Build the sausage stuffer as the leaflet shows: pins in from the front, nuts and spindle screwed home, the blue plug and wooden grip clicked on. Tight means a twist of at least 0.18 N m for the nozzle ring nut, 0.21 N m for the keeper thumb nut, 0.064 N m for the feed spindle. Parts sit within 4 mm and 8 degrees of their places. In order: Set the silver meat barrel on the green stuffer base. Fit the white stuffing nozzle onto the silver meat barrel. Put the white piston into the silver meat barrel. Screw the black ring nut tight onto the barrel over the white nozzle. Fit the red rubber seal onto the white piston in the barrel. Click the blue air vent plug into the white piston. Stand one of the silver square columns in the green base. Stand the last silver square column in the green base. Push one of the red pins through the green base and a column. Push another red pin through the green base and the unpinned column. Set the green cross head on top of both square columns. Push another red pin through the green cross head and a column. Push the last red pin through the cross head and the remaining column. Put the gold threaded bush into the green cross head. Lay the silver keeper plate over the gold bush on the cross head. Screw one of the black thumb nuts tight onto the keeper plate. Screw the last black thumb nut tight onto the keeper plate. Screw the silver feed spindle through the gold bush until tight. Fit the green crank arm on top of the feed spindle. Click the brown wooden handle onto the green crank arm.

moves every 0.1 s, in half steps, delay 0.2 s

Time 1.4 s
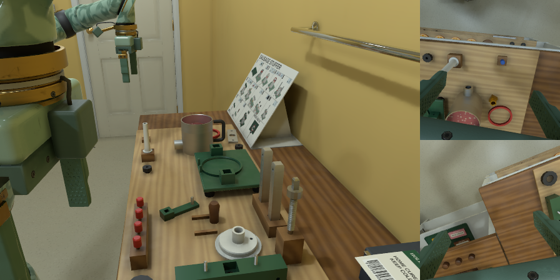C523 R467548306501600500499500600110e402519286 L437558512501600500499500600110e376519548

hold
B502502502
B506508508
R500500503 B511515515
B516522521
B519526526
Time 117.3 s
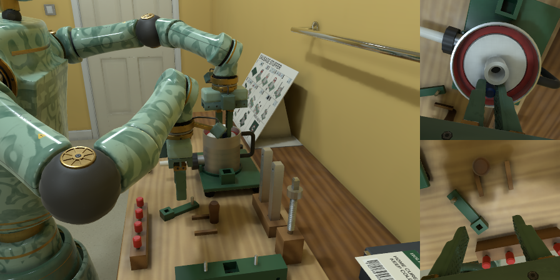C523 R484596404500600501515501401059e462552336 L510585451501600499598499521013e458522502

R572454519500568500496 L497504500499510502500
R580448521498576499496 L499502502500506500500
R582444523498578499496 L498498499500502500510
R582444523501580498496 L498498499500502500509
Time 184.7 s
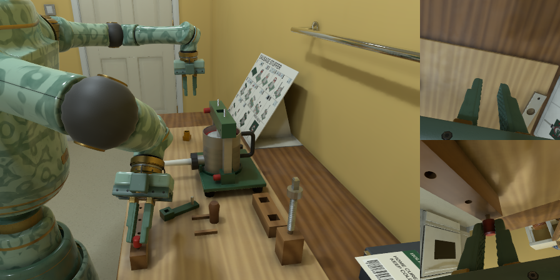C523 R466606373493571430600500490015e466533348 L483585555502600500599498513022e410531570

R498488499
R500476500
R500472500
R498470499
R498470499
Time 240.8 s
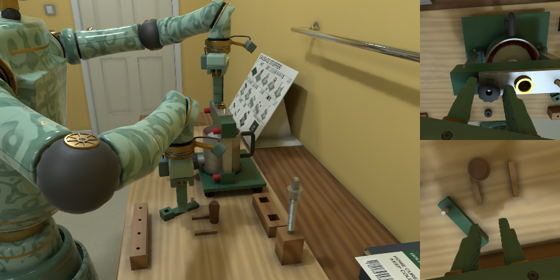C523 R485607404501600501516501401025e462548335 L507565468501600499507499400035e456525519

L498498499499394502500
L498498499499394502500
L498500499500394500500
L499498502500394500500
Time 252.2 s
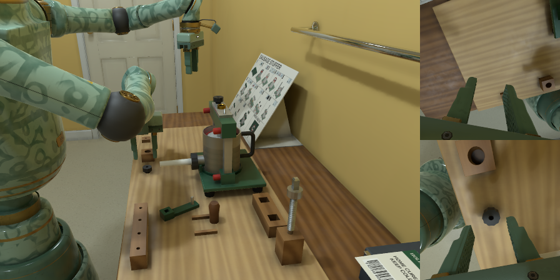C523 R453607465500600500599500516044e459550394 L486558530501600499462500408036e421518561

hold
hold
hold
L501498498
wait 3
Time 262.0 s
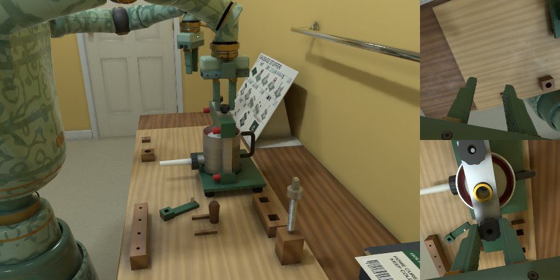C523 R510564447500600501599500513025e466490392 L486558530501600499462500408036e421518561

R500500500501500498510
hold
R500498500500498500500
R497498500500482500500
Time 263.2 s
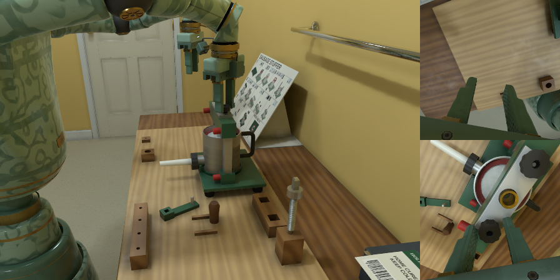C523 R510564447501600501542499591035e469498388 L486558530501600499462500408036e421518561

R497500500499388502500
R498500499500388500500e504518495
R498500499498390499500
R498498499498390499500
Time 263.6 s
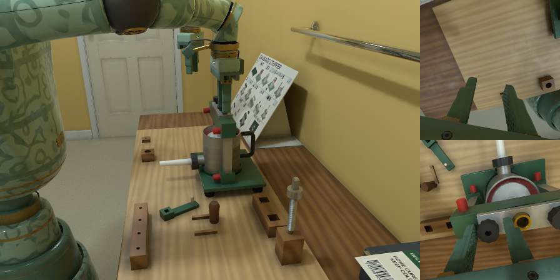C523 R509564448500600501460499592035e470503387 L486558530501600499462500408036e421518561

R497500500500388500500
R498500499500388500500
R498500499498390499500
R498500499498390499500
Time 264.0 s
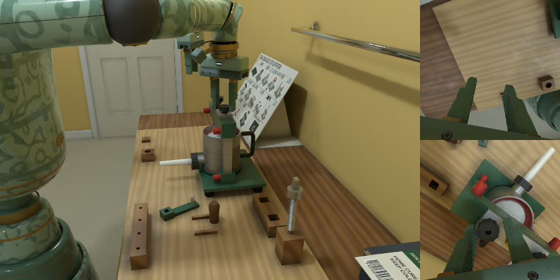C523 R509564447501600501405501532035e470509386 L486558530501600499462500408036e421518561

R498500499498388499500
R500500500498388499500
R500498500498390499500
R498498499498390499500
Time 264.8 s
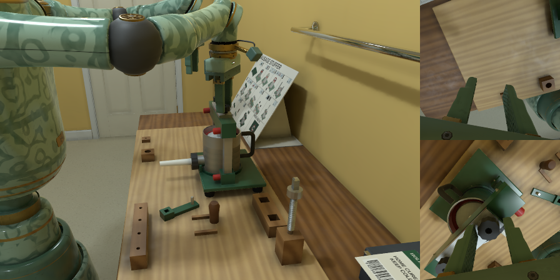C523 R510564447501600501478501402035e470519386 L486558530501600499462500408036e421518561

R500498500500448500500
R498500499500474500500
R498500499
hold
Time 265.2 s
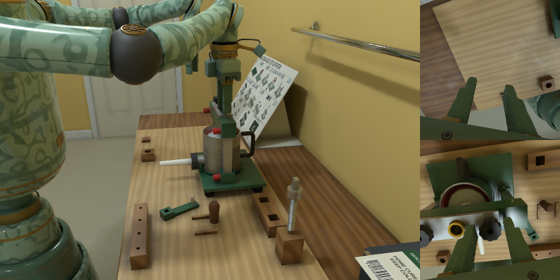C523 R510564447501600501531501405035e469522387 L486558530501600499462500408036e421518561

hold
R500498500500500500492
R503496500
R500496500500500500492
R500498500
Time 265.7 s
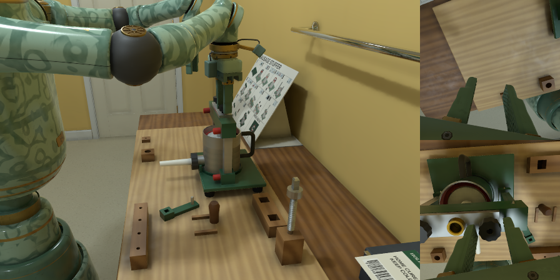C523 R510564447501600501532500405028e469522387 L486558530501600499462500408036e421518561

R500498500500500500492
R498498499500504500500
R498498499500518500500
R500498500500538500500
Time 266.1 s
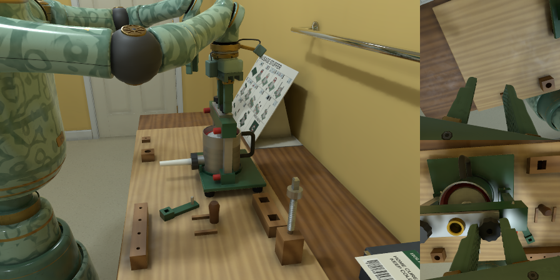C523 R510564447501600501532501405027e469522387 L486558530501600499462500408036e421518561

R500498500500568500500
R497498500500594500500
R498498499500606500500
R500498500502608501500
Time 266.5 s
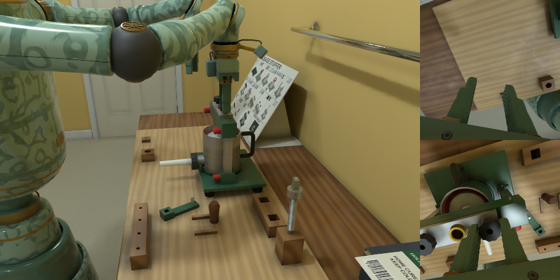C523 R510564447501600500493500400027e470519387 L486558530501600499462500408036e421518561

R500498500503610500500
R498498499501612498500e502470494
R498498499500612500500
R500498500502610501500
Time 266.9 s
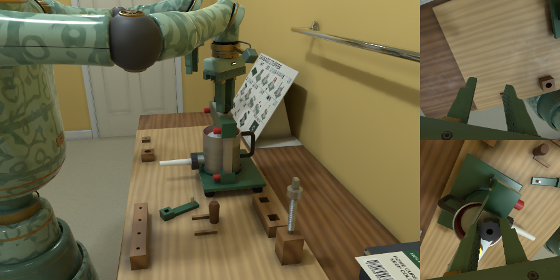C523 R510564447501600500422501437027e470514386 L486558530501600499462500408036e421518561

R500498500503610500500
R498498499501610498500
R498498499500608500500 L498498499
R500498500500610500500
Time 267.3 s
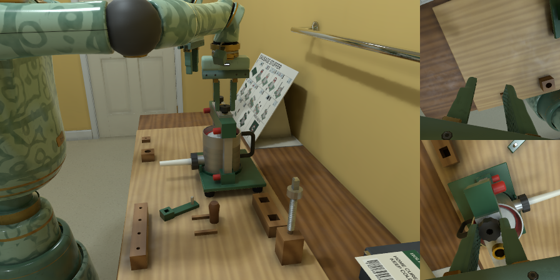C523 R510565447501600501401501516027e470509386 L486558530501600499462500408036e421518561

R500498500500610500500
R498498499500610500500e496470505
R498498499500612500500
R498498499500612500500
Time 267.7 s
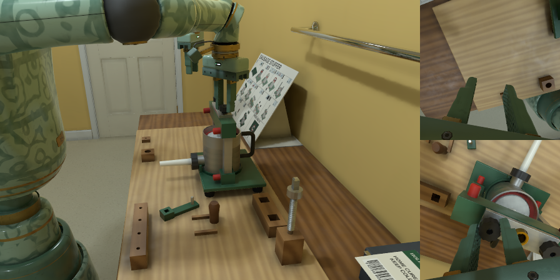C523 R510565447501600500445500583027e470503387 L486558530501600499462500408036e421518561

R498498499501610498500
R498498499501610498500
R499498502500610500500e491470514
R499496502502610501500
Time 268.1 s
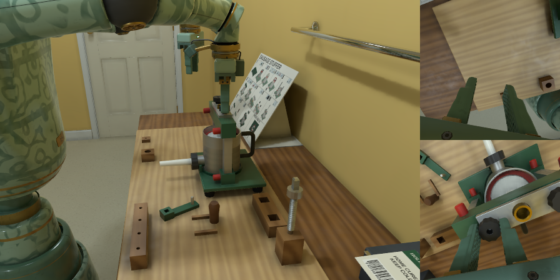C523 R510565447501600500515500599027e469499388 L486558530501600499462500408036e421518561

R500496500501608498500
R498496499501604498500
R498496499500580500500
R499496502500552500500
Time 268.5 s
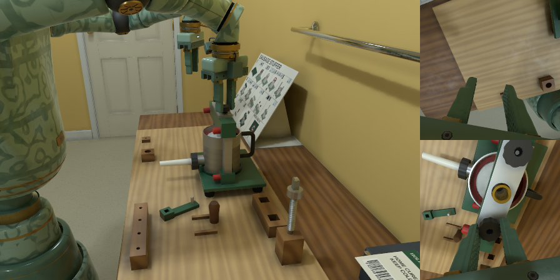C523 R510565447501600500588499548027e467492391 L486558530501600499462500408036e421518561

R500496500501526498500
hold
hold
R499496502500500500500
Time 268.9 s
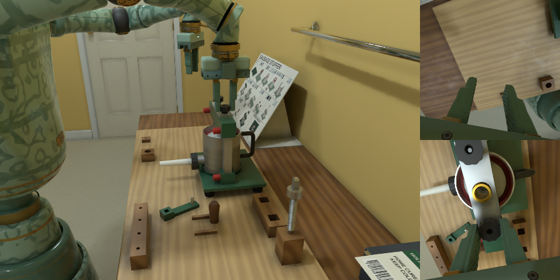C523 R510565447500600500599500516027e467491392 L486558530501600499462500408036e421518561

hold
hold
hold
hold
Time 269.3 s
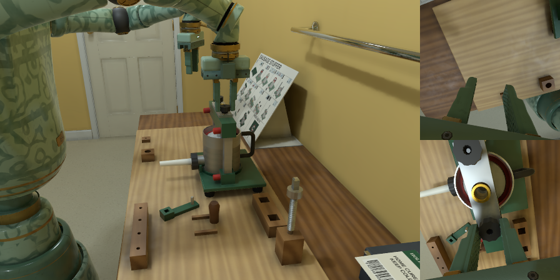C523 R510565447500600500599500515027e467491392 L486558530501600499462500408036e421518561

hold
R497494500
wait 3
R500496500500500500510
R500496500500500500508
R497498500500496500500
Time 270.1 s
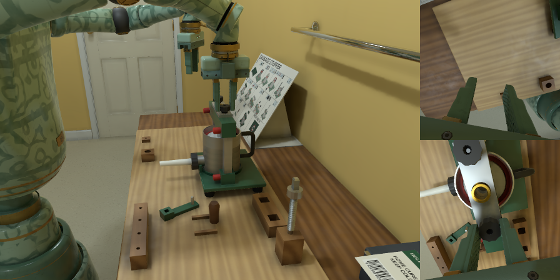C523 R510564447501600500599499515037e467491392 L486558530501600499462500408036e421518561

R498500499500482500500
R498500499500462500500
R498500499500432500500e503510490
R498500499500408500500
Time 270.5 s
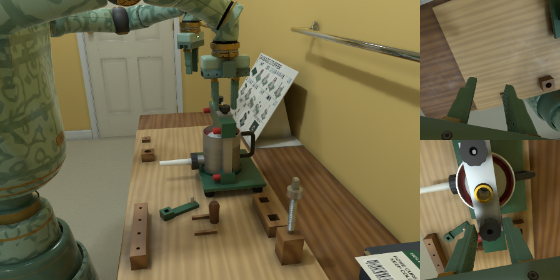C523 R510564447501600500596499529035e467492391 L486558530501600499462500408036e421518561

R498500499500396500500
R500498500500390500500
R498498499498390499500
R498500499498390499500e505520494
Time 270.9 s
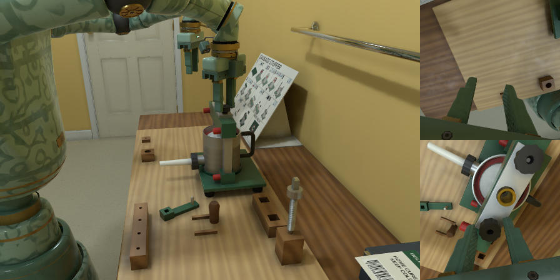C523 R510564447501600501549499587035e469497388 L486558530501600499462500408036e421518561

R500500500500390500500
R500500500499392502500
R498498499498392499500
R498498499498390499500
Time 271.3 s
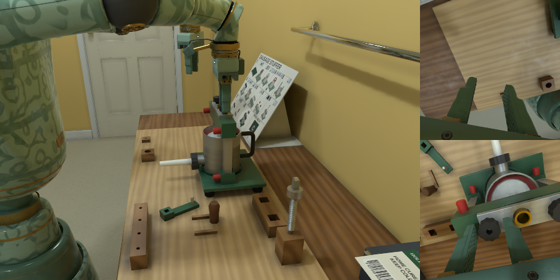C523 R510564447501600501470499595035e470502387 L486558530501600499462500408036e421518561

R498500499500390500500
R500500500500390500500
R500500500498392499500
R497500500498392499500
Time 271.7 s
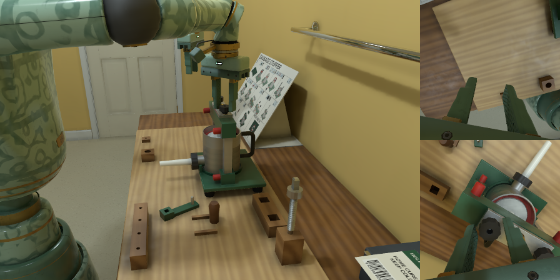C523 R510564447501600501409500541035e470508386 L486558530501600499462500408036e421518561

R497500500498390499500e500518503
R500498500500390500500
R500498500500390500500
R498500499498390499500
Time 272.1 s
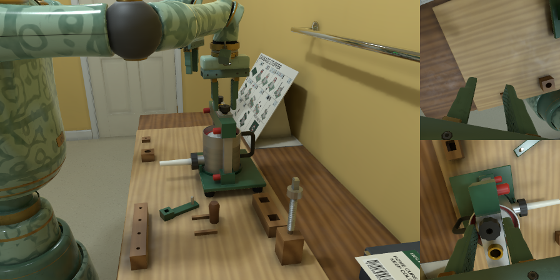C523 R510564447501600501404501471035e470512386 L486558530501600499462500408036e421518561

R498500499498390499500
R497500500498390499500
R499500502500392500500
R500500500500396500500
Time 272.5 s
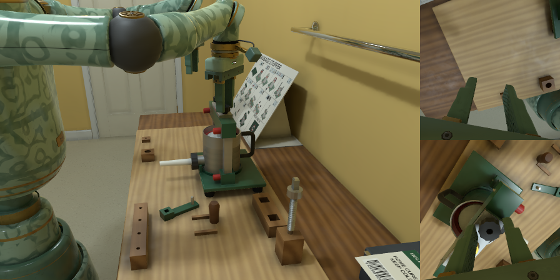C523 R510564447501600501466501406035e470518387 L486558530501600499462500408036e421518561

R498500499498422499500
R498498499498448499500
R498498499500474500500
hold
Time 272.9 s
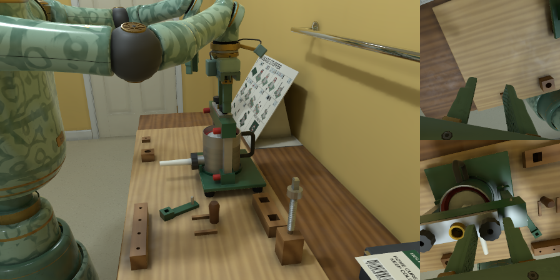C523 R510564447501600500526500403035e469521388 L486558530501600499462500408036e421518561

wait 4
R500500500
hold
hold
R497500500
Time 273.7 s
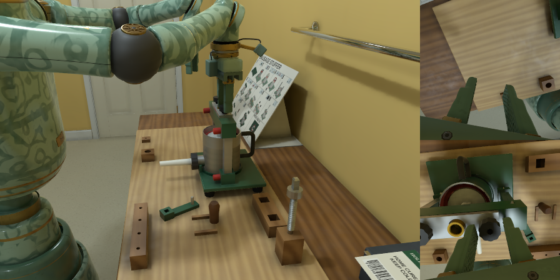C523 R510564447501600500529500404035e469521388 L486558530501600499462500408036e421518561

hold
R498500499500500500492
hold
R498500499500500500492
hold
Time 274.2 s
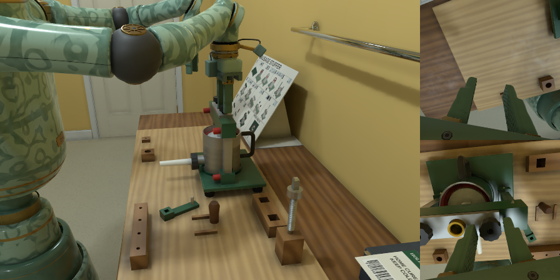C523 R510564447501600500529500404028e469522388 L486558530501600499462500408036e421518561

hold
R500502500500500500492
R500502500500502500500
R498502499500518500500
R498502499500538500500
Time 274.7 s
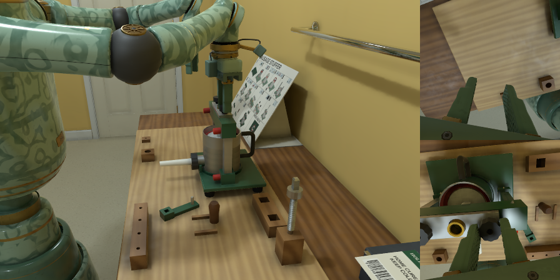C523 R510564447501600500529500404027e469522388 L486558530501600499462500408036e421518561

R500502500502568501500
R500502500502594501500
R498502499500608500500
R498502499500610500500
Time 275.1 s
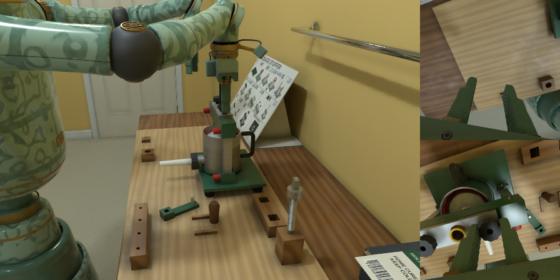C523 R510564447501600501491501400027e470519387 L486558530501600499462500408036e421518561

R498502499502612501500
R500502500502610501500
R500500500500610500500
R498500499500612500500e501470498
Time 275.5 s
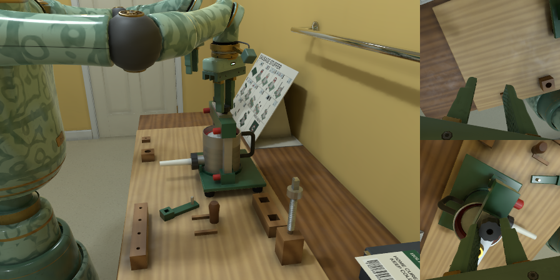C523 R510564447501600501421501439027e470515386 L486558530501600499462500408036e421518561

R498500499500610500500
R498500499500610500500
R500500500502610501500
R500500500502610501500
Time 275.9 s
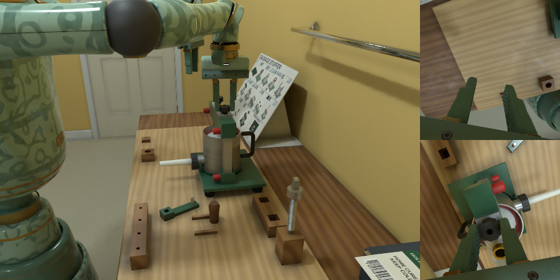C523 R510565447501600501402501518027e470509386 L486558530501600499462500408036e421518561

R497500500500610500500
R497500500500612500500
R498500499502610501500e496468505
R498500499502610501500
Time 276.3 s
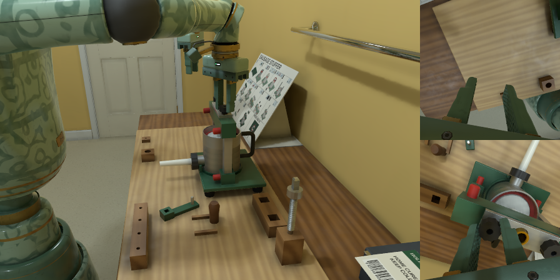C523 R510565447501600501447500585027e470504386 L486558530501600499462500408036e421518561

R500500500500610500500
R500500500500610500500
R498500499500612500500
R497500500500610500500
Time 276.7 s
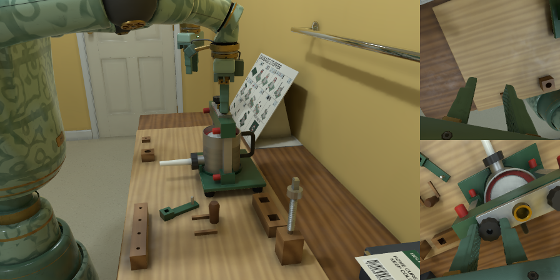C523 R510565447501600501527499596027e469498388 L486558530501600499462500408036e421518561

R499500502500608500500
R500500500500602500500
R498500499500580500500e492478509
R497500500500554500500
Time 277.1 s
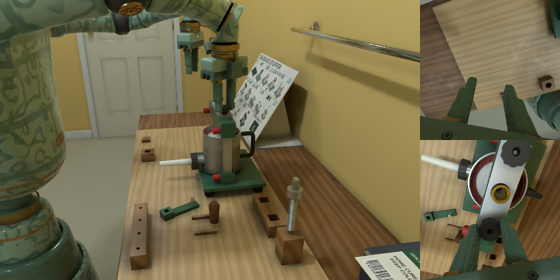C523 R510565447500600500589500545027e467493391 L486558530501600499462500408036e421518561

R499500502500526500500
hold
hold
hold
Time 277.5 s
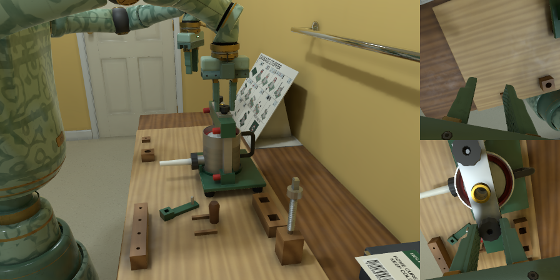C523 R510565447500600500599500513027e467491392 L486558530501600499462500408036e421518561

R498500499500500500510
R498500499500500500508
hold
hold
R500498500500490500500
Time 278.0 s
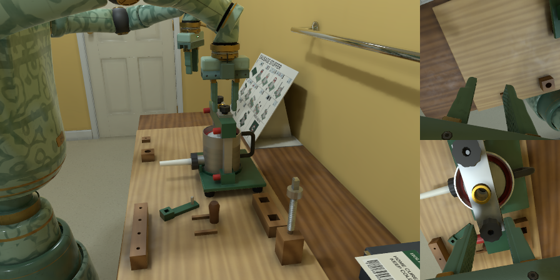C523 R510565447500600500599500513035e467491392 L486558530501600499462500408036e421518561

R500498500500472500500
R498500499501446498500
R498500499500416500500
R498500499500398500500
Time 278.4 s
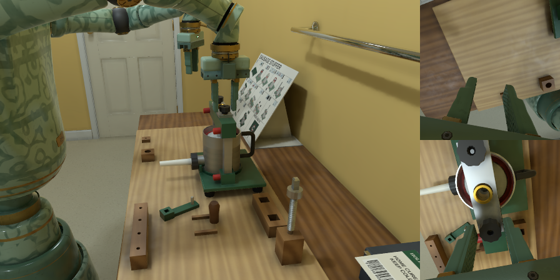C523 R510565447500600500596500528035e467493390 L486558530501600499462500408036e421518561

R500498500500392500500e504520488
R500500500498390499500
R500500500498388499500
R497500500500388500500
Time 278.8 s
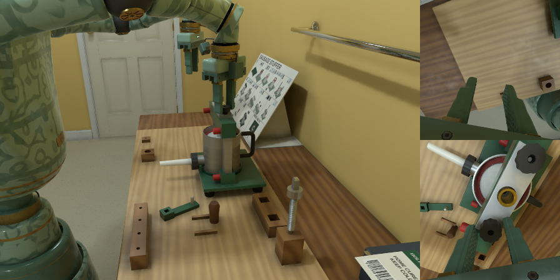C523 R510565447500600501550499587035e469498388 L486558530501600499462500408036e421518561

R498498499500390500500
R498498499500388500500
R498500499500388500500
R500500500498388499500e501520498
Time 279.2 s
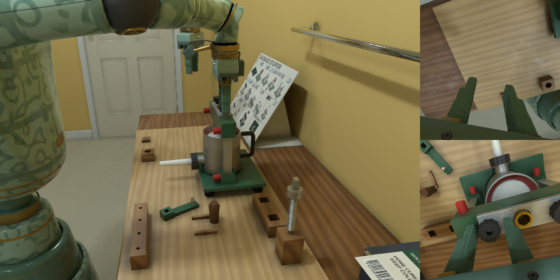C523 R510565447501600501469499595035e470504386 L486558530501600499462500408036e421518561

R500500500498388499500
R497500500498388499500
R498500499500388500500
R498500499500388500500
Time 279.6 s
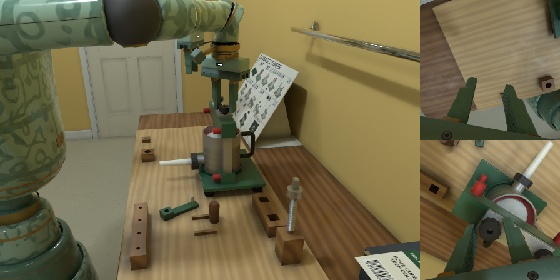C523 R510565447501600501408500540035e470509386 L486558530501600499462500408036e421518561

R500500500498388499500
R499500502498388499500
R497498500500388500500
R498498499500390500500
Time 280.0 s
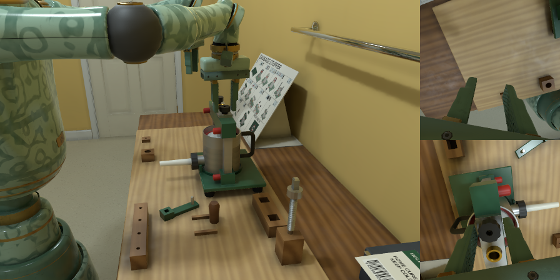C523 R510565447501600501406501467035e470513386 L486558530501600499462500408036e421518561

R498500499500390500500
R500500500500390497500
R500500500500390497500
R498500499500406500500
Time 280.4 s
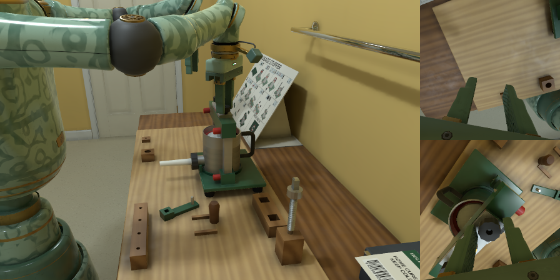C523 R510565447500600501472501404035e470520387 L486558530501600499462500408036e421518561

R498500499500432500500
R498500499500460500500
R499498502500484500500
hold
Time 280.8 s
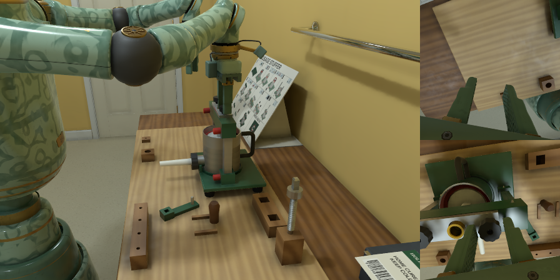C523 R510565447501600501533501406035e469523388 L486558530501600499462500408036e421518561

hold
hold
R500498497498500499492
hold
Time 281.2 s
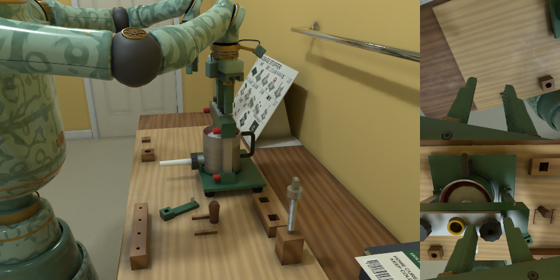C523 R510565447500600501536501407035e469523388 L486558530501600499462500408036e421518561

R498500499500500500492
hold
R498500499500500500492
R500500500500504500500
